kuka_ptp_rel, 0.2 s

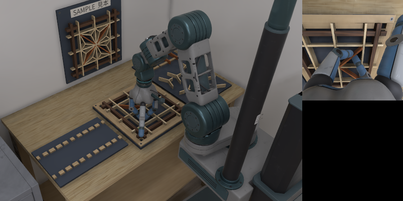R joints -83 82 18 126 -1 37 -50, 387 172 838, -2 2 -100, 63 78 0, 0, tips 0 -10 158, 129 0 133, 0 9 157, -121 0 140. Torso joints 560. Base. Camera -408 785 1759, 59 -49 -64, -60 -80 5

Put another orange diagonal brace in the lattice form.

PTP_REL {A1 -0.57, A2 0.04, A3 0.48, A4 0.69, A5 0.60, A6 -2.00, A7 0.21}
